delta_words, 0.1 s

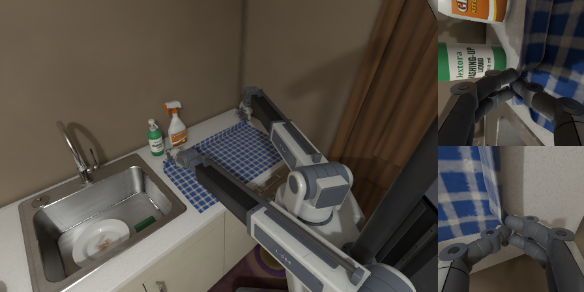R 151 716 1261, -9 90 42, -64 -37 67, 0, tips 0 -8 143, 12 2 144, -12 3 144. L -245 709 870, -50 52 69, 38 85 -36, 0, tips 0 11 144, 12 -1 145, -12 -4 143. Camera 1675, 0 60 80, 100 1 0

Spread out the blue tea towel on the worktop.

R up 17 away 1 tipaway 0 open 30t500483502i500523503m500521502 L up 14 away 1 tipaway 0 open 31t500515502i500476501m500479503
